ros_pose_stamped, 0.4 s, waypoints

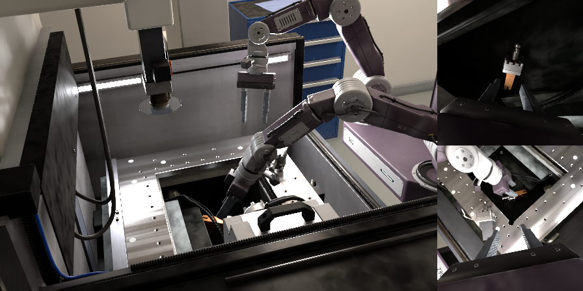R 463 -186 1067, 17 29 -94, 86 -50 0, 54. L 613 -30 867, 40 -24 -88, 52 85 1, 52. Camera 843 990 1728, -19 -83 -52, -97 25 -6
right_pose: {position: {x: 0.4627, y: -0.1855, z: 1.0667}, orientation: {x: -0.854, y: -0.491, z: -0.149, w: 0.086}}
right_gripper: {position: 0.0543}
left_pose: {position: {x: 0.6126, y: -0.0297, z: 0.8673}, orientation: {x: 0.266, y: 0.933, z: -0.062, w: 0.233}}
left_gripper: {position: 0.0517}

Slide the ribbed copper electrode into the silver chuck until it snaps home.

right_pose: {position: {x: 0.4630, y: -0.1856, z: 1.0665}, orientation: {x: -0.854, y: -0.491, z: -0.149, w: 0.087}}
left_pose: {position: {x: 0.6193, y: -0.0350, z: 0.8486}, orientation: {x: 0.252, y: 0.935, z: -0.065, w: 0.240}}
